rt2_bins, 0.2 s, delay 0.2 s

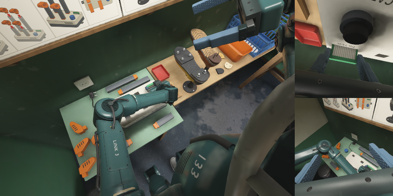R 360 -76 593, 47 72 -51, 83 -56 -4, 110. L 517 -70 92, 70 5 -71, -6 100 0, 59. Base. Camera 169 149 797, 37 -21 -90, -45 -89 2

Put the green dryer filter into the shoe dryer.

0 128 128 128 128 128 128 0 128 128 127 128 128 128 147 128 128 128
